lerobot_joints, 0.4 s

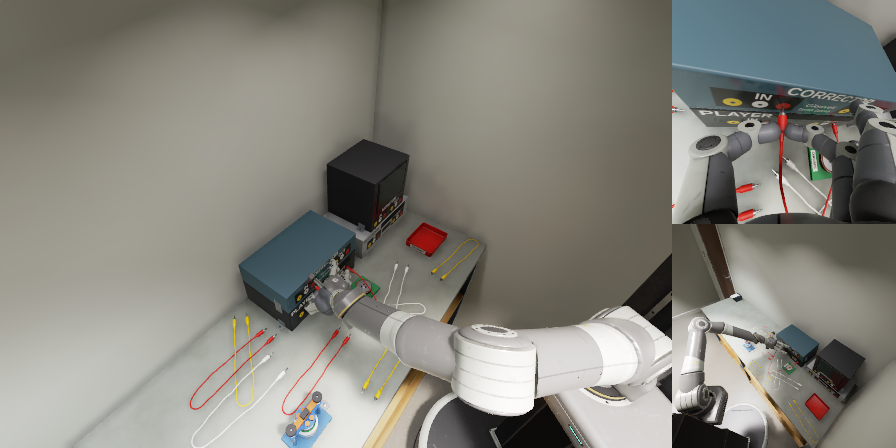R joints -12 64 -52 104 140 0 -9, 590 -455 137, 20 -74 -64, -79 -51 34, 4, tips 0 -17 159, 30 94 177, 0 11 162, -30 105 172. Torso joints 820. Base. Camera 671 211 1017, -15 -73 -67, -98 20 -1
{"j1.pos": -11.6, "j2.pos": 63.8, "j3.pos": -52.0, "j4.pos": 103.7, "j5.pos": 139.8, "j6.pos": -0.3, "j7.pos": -9.0, "grip.pos": 3, "thumb_x.pos": 0.0, "thumb_y.pos": -16.6, "thumb_z.pos": 159.2, "index_x.pos": 30.3, "index_y.pos": 94.1, "index_z.pos": 176.6, "middle_x.pos": 0.0, "middle_y.pos": 10.6, "middle_z.pos": 161.5, "ring_x.pos": -30.3, "ring_y.pos": 105.2, "ring_z.pos": 172.1, "t1.pos": 819.5, "forward.pos": 0.0, "left.pos": 0.0, "turn_left.pos": 0.0}

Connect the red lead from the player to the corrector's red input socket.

{"j1.pos": -14.2, "j2.pos": 67.2, "j3.pos": -55.6, "j4.pos": 104.6, "j5.pos": 140.9, "j6.pos": 2.6, "j7.pos": -7.8, "grip.pos": 0, "thumb_x.pos": 0.0, "thumb_y.pos": -1.6, "thumb_z.pos": 150.2, "index_x.pos": 30.3, "index_y.pos": 93.1, "index_z.pos": 176.6, "middle_x.pos": 0.0, "middle_y.pos": -12.4, "middle_z.pos": 146.5, "ring_x.pos": -30.3, "ring_y.pos": 107.4, "ring_z.pos": 171.0, "t1.pos": 819.5, "forward.pos": 0.0, "left.pos": 0.0, "turn_left.pos": 0.0}
